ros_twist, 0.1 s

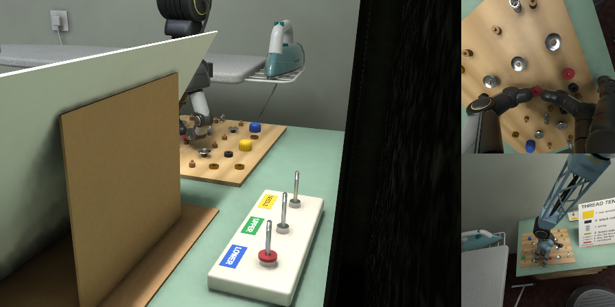R 543 306 787, 0 0 -100, -77 63 0, 13, tips 0 -22 158, 30 114 165, 0 14 159, -30 114 166. Camera 843 -566 1077, -21 92 -34, 97 23 2

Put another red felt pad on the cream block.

twist: {linear: {x: 0.000, y: 0.001, z: 0.062}, angular: {x: 0.00, y: 0.00, z: 0.00}}
gripper: {position: 0.000}
thumb: {thumb_x: 0.000, thumb_y: 0.000, thumb_z: 0.000}
index: {index_x: 0.000, index_y: -0.020, index_z: 0.008}
middle: {middle_x: 0.000, middle_y: 0.000, middle_z: 0.000}
ring: {ring_x: 0.000, ring_y: -0.012, ring_z: 0.004}
